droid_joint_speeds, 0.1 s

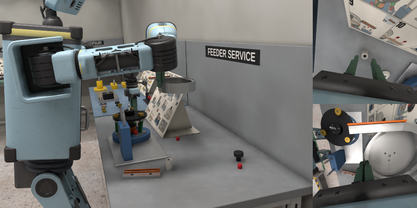R joints 100 13 -80 94 -86 100 -21, 407 0 275, -2 1 -100, 98 21 -2, 3. L joints 107 76 -123 113 83 -67 -134, 354 419 76, 0 0 -100, 15 -99 0, 37. Torso joints 515. Base. Camera 101 -1165 494, 23 94 -24, 97 -25 -6

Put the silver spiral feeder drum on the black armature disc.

[0.22, -0.01, -0.24, 0.36, 0.22, -0.23, -1.18, 1.00, 0.02, 0.02, 0.01, 0.02, 0.00, -0.01, 0.00, 0.67, -0.004, 0.000, 0.000, 0.00]
